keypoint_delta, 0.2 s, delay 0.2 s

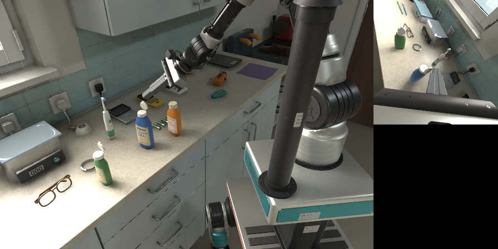R -169 462 877, -77 63 4, -27 -38 88, 0. Camera 678, -2 56 82, 100 4 0

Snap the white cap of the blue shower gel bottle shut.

R481513469501501501501501501
